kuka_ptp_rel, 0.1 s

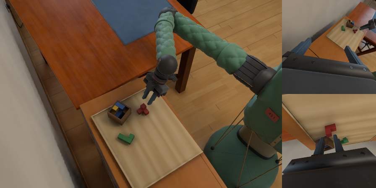R joints -38 82 62 139 -98 91 -132, 520 -490 86, 49 -4 -87, 12 99 2, 29. L joints 79 28 -37 106 -89 83 0, 747 4 311, 26 -78 -57, -95 -30 -2, 110. Torso joints 530. Camera 979 -54 1216, -35 -37 -86, -72 69 0

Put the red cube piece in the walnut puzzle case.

; hold
